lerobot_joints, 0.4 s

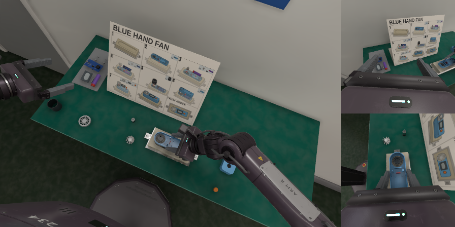R joints 62 55 -90 109 -44 4 -134, 407 -68 71, 0 61 -79, 100 -1 -1, 47. L joints -37 33 53 138 -63 -6 -119, 418 330 267, 81 -34 -48, -39 -92 -2, 110. Torso joints 731. Base. Camera 227 -87 776, 38 9 -92, 38 -92 6
{"right_j1.pos": 62.3, "right_j2.pos": 54.8, "right_j3.pos": -90.1, "right_j4.pos": 108.7, "right_j5.pos": -44.2, "right_j6.pos": 3.5, "right_j7.pos": -133.7, "right_grip.pos": 43, "left_j1.pos": -36.6, "left_j2.pos": 33.0, "left_j3.pos": 52.9, "left_j4.pos": 137.8, "left_j5.pos": -62.7, "left_j6.pos": -6.0, "left_j7.pos": -119.3, "left_grip.pos": 100, "t1.pos": 731.3, "forward.pos": 0.0, "left.pos": 0.0, "turn_left.pos": 0.0}

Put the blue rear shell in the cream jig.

{"right_j1.pos": 62.4, "right_j2.pos": 54.6, "right_j3.pos": -90.1, "right_j4.pos": 108.3, "right_j5.pos": -44.3, "right_j6.pos": 3.7, "right_j7.pos": -133.7, "right_grip.pos": 40, "left_j1.pos": -36.6, "left_j2.pos": 33.0, "left_j3.pos": 52.9, "left_j4.pos": 137.8, "left_j5.pos": -62.7, "left_j6.pos": -6.0, "left_j7.pos": -119.3, "left_grip.pos": 100, "t1.pos": 731.3, "forward.pos": 0.0, "left.pos": 0.0, "turn_left.pos": 0.0}
